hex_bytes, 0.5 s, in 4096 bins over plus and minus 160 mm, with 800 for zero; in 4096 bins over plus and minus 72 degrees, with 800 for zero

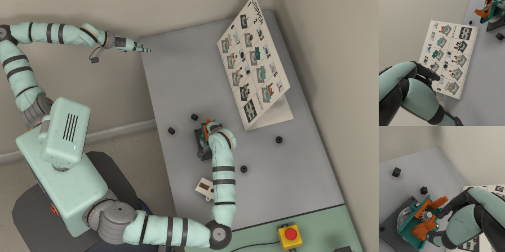R -37 1704 794, 2 100 4, -23 -4 97, 15, tips 12 20 104, 13 58 105, 6 37 62. L -310 1615 1116, 32 89 33, -94 26 22, 61, tips 13 11 103, 13 -89 104, 5 -37 63. Base. Camera 1838, -6 89 44, 100 7 0

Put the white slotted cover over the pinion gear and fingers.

93D4FC8607F07D29D866D7FF7168018058E88028008008008057FE7FB8008008003F9800800800800800800800800800800800800
